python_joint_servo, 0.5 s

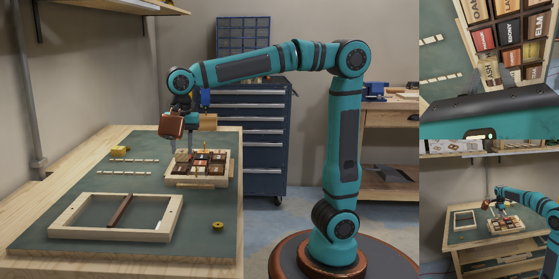R joints -14 -3 103 0 79 -75, 610 135 97, 0 0 -100, -100 2 0, 41. Base. Camera 443 1218 466, 7 -95 -29, -100 -7 -1
arm.servo_j([-0.242, -0.051, 1.802, -0.002, 1.387, -1.310])
arm.gripper.move(0.041)
base.move(0.000, 0.000, 0.000)

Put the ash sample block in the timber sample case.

arm.servo_j([-0.241, -0.048, 1.826, -0.001, 1.362, -1.308])
arm.gripper.move(0.039)
